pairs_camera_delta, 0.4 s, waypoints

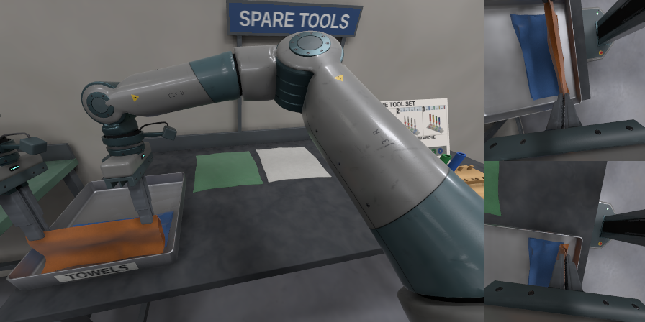R -225 132 427, 3 92 39, 18 38 -91, 4. L -444 155 391, 3 92 39, 18 38 -91, 4. Base. Head -11 32. Camera 449, 0 -85 -53

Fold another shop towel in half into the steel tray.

R: position x=-5 y=+6 z=+33 rotation rx=-3.8 ry=+0.5 rz=-0.7 grip=+2 | L: position x=-6 y=+6 z=+32 rotation rx=-3.7 ry=+0.4 rz=-0.6 grip=+1 | base forward=+0 left=+0 turn_left=+0.0
